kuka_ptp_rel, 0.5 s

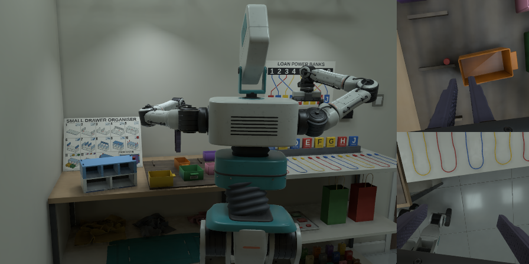R joints 129 57 -106 101 -66 103 -136, 420 -300 1138, 0 0 -100, 0 -100 0, 128. L joints 83 46 -76 70 -97 97 -49, 558 347 963, -1 0 -100, -95 -30 1, 21. Torso joints 386. Base. Camera -1283 133 1416, 98 5 -19, 6 -100 1

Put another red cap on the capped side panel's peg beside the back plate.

L: PTP_REL {A1 -0.15, A2 -9.82, A3 -1.04, A4 -14.00, A5 -1.69, A6 -2.88, A7 -5.60}
